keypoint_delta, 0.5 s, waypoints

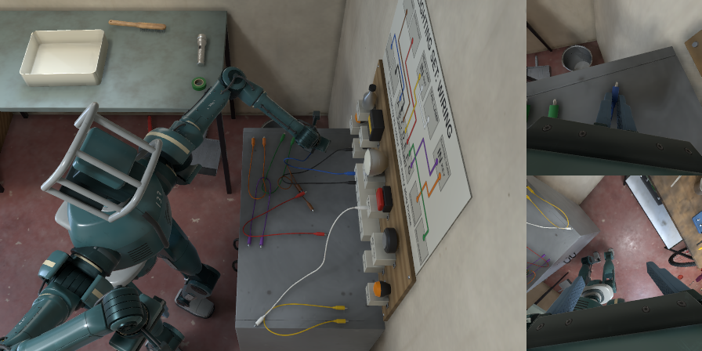R -256 1082 264, 0 100 0, -47 0 -88, 110. L 189 1505 1070, 29 82 48, 86 0 -51, 11. Base. Camera 2421, -1 85 52, 100 1 0

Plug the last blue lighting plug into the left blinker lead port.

R501500501500500499500500499 L511496505463501525477501505 B500500500
